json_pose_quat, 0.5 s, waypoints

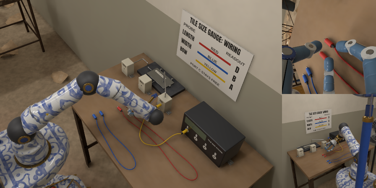R 581 -53 60, 14 82 -56, -10 -55 -83, 28, tips 0 -22 147, 19 11 146, -19 11 147. Base. Camera 25 -820 1166, 42 53 -73, 80 -61 1
{"arm": {"position": [0.581, -0.053, 0.060], "rotation": [0.470, -0.878, 0.078, -0.039], "gripper": 0.028, "thumb": [0.000, -0.022, 0.147], "index": [0.019, 0.011, 0.146], "middle": [-0.019, 0.011, 0.147]}, "base": [0.000, 0.000, 0.000]}

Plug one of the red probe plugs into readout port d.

{"arm": {"position": [0.573, -0.040, 0.044], "rotation": [0.472, -0.881, -0.004, 0.009], "thumb": [0.000, -0.022, 0.146], "index": [0.018, 0.011, 0.146]}}
